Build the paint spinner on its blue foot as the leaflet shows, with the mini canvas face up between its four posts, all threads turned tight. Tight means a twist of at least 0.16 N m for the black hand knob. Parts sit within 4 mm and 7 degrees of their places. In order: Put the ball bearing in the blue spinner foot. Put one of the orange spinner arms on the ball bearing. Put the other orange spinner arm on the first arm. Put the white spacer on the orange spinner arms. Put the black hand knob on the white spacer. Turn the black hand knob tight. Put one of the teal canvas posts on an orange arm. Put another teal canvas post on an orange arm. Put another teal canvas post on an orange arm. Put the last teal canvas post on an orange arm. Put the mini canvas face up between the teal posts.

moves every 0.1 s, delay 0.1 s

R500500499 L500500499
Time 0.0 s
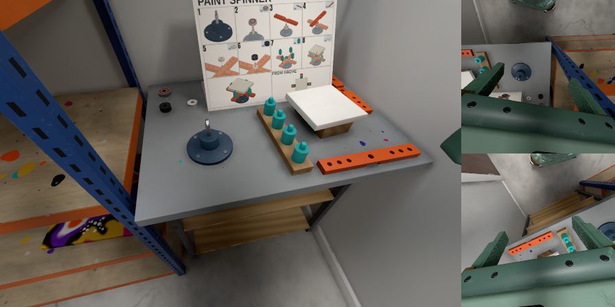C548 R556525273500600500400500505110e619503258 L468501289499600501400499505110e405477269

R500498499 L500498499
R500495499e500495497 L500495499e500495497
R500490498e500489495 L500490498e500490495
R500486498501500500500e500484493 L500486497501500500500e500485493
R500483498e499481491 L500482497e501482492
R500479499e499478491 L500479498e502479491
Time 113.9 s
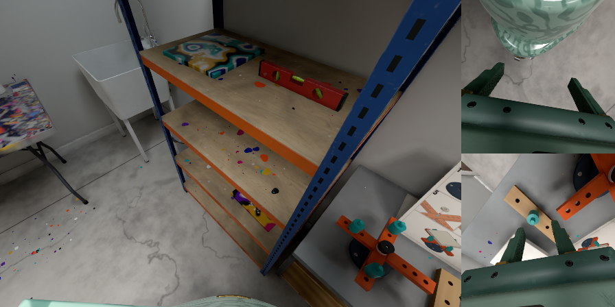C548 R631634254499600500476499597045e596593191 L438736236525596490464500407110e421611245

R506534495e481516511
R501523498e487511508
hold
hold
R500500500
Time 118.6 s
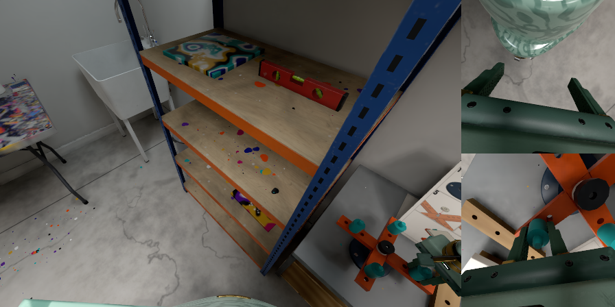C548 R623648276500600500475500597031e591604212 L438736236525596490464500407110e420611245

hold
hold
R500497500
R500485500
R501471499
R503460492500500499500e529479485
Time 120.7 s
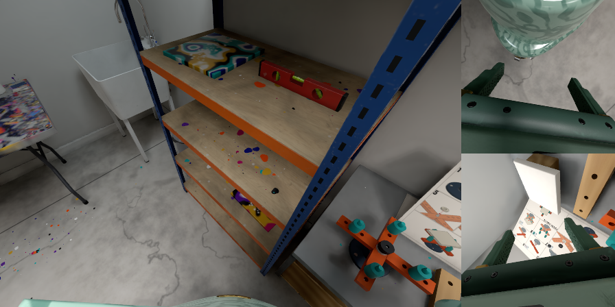C548 R635624246587548503455579542086e616566186 L438736236525596490464500407110e421611245

R504494486490481477500e508491505
R503496487490482478500e506495506
R503500485493488485500
R503503483497494493500
R502504487
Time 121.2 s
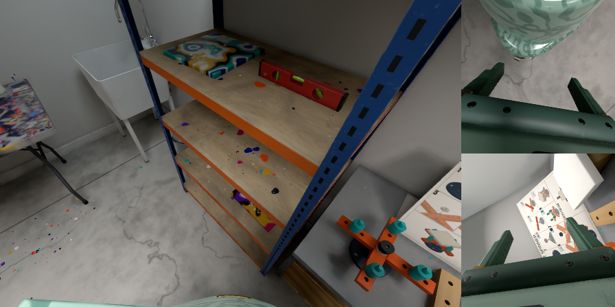C548 R637622238595515526480597517092e620561187 L438736236525596490464500407110e421611245

hold
hold
hold
R503511500
R505523500
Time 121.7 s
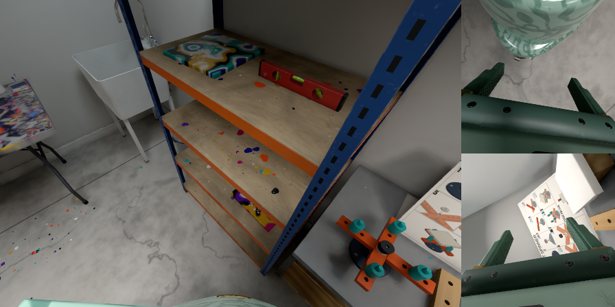C548 R638623235595514527481597516092e619560186 L438736236525596490464500407110e421611245

R507535501
R508541501499501500500e492529511
R510544501e492530514
R512541502e492526514
R518529503500500501500e498515514
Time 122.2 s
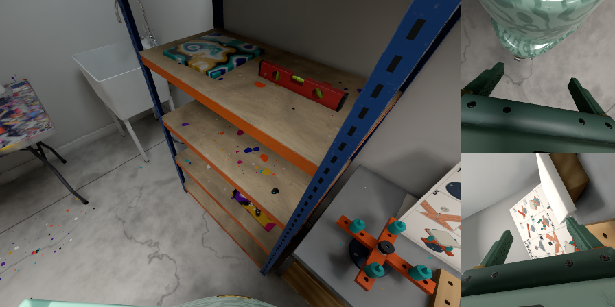C548 R641638235596513526482597516092e615573190 L438736236525596490464500407110e421611245

R525516505
R526506506
R522501506
R513499503
R505499501
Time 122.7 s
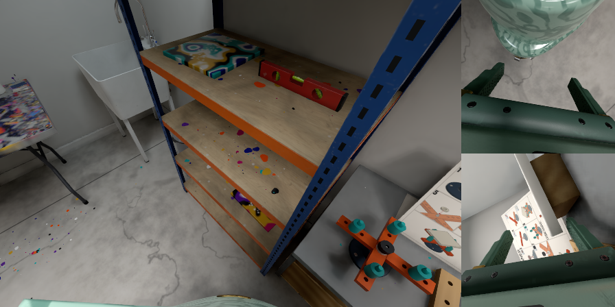C548 R653649238596513526482597516092e617576197 L438736236525596490464500407110e421611245

hold
hold
R500500500500500500460
R500500500500500500460
R499500500500500500460
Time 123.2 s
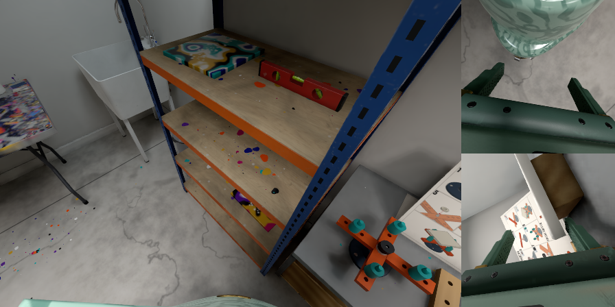C548 R654649238596514526482597516072e617575197 L438736236525596490464500407110e421611245

R499499500500500500460
R500499500500500500460
R500500500500500500482
R500500500
hold
